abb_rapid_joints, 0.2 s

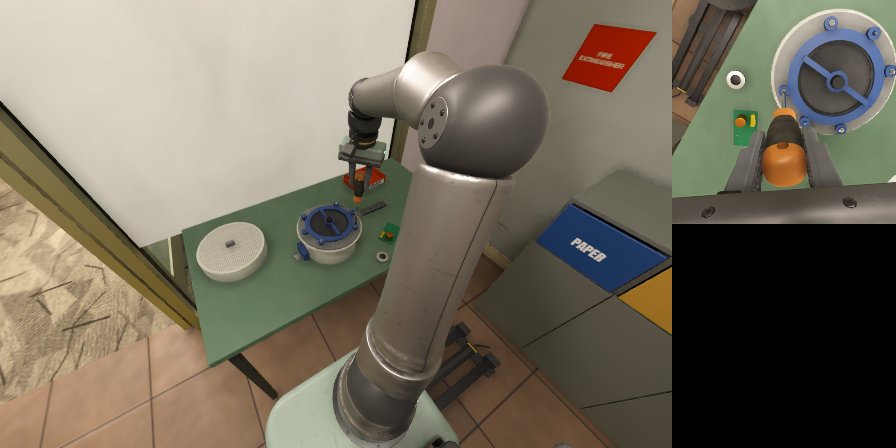R joints 63 16 41 99 -12 69 -148, 451 -228 298, 0 0 -100, 78 63 0, 31. Torso joints 511. Base. Camera 1 110 723, 59 -34 -73, -50 -86 0
MoveAbsJ [63.1,16.4,41.3,99.3,-11.7,68.6,-147.6], vmax, fine, tool0;
g_MoveTo 30.9;
Set_torso [511.5];
Set_base [0.0,0.0,0.0];

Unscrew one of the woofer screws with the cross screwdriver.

MoveAbsJ [59.2,15.0,35.9,98.5,-9.1,69.5,-121.7], vmax, fine, tool0;
g_MoveTo 21.2;
